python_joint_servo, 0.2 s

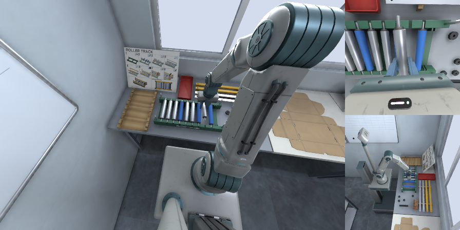R joints 5 22 10 127 -7 32 5, 451 20 123, 0 0 -100, 8 -100 0, 27. Torso joints 555. Base. Camera -9 159 732, 52 7 -85, 14 -99 0
arm.servo_j([0.095, 0.382, 0.168, 2.212, -0.121, 0.551, 0.080])
arm.gripper.move(0.027)
torso.move(0.555)
base.move(0.000, 0.000, 0.000)

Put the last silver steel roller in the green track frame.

arm.servo_j([0.105, 0.443, 0.122, 2.233, -0.137, 0.466, 0.113])
arm.gripper.move(0.000)
